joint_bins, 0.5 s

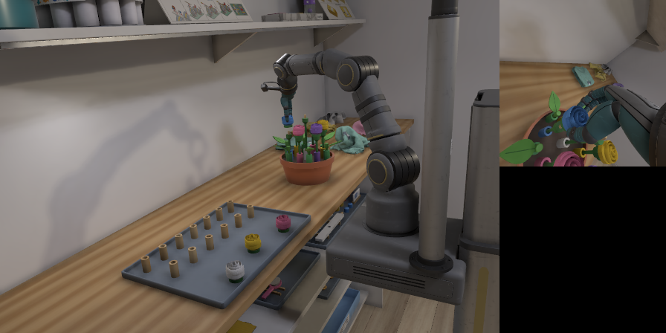R joints 32 21 6 72 -30 61 50, 497 -297 237, -1 0 -100, 37 -93 -1, 36, tips 13 14 104, 20 64 105, 5 63 105. Torso joints 538. Base. Camera -167 1029 524, 51 -81 -30, -85 -51 -8

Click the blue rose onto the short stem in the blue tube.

127 128 128 128 128 128 129 69 128 128 128 128 128 128 128 128 128 128 128 128 128
